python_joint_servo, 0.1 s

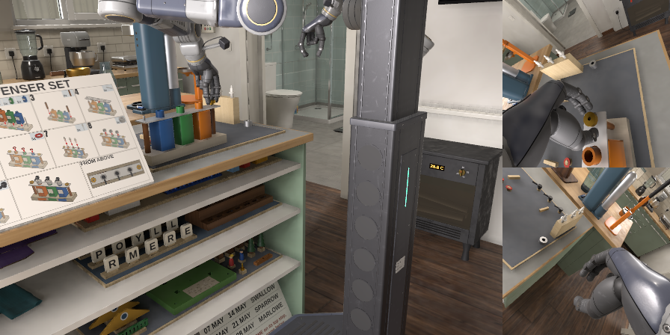R joints 92 70 -56 113 84 -91 -2, 388 -375 1146, 0 0 -100, 97 26 0, 34, tips 15 22 124, 24 72 126, 6 71 125, -10 40 66, -21 39 59. L joints 41 96 -103 102 95 -41 -2, 460 54 1032, -2 2 -100, -48 88 2, 31, tips 15 -24 124, 24 -70 126, 6 -70 125, -10 -42 65, -22 -39 59. Torso joints 659. Base. Camera -580 916 1247, 67 -67 -32, -71 -70 -3
right.servo_j([1.605, 1.227, -0.980, 1.971, 1.466, -1.585, -0.038])
right.gripper.move(0.034)
right.move_thumb(0.015, 0.022, 0.124)
right.move_index(0.024, 0.072, 0.126)
right.move_middle(0.006, 0.071, 0.125)
right.move_ring(-0.010, 0.040, 0.066)
right.move_little(-0.021, 0.039, 0.059)
left.servo_j([0.717, 1.670, -1.791, 1.780, 1.656, -0.713, -0.039])
left.gripper.move(0.031)
left.move_thumb(0.015, -0.024, 0.124)
left.move_index(0.024, -0.070, 0.126)
left.move_middle(0.006, -0.070, 0.125)
left.move_ring(-0.010, -0.042, 0.065)
left.move_little(-0.022, -0.039, 0.059)
torso.move(0.659)
base.move(0.000, 0.000, 0.000)

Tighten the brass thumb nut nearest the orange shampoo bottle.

right.servo_j([1.609, 1.217, -0.988, 1.974, 1.458, -1.581, -0.043])
right.move_little(-0.021, 0.039, 0.058)
left.servo_j([0.676, 1.779, -1.889, 1.872, 1.371, -0.631, 0.524])
left.move_ring(-0.010, -0.041, 0.065)
left.move_little(-0.021, -0.039, 0.060)
torso.move(0.662)
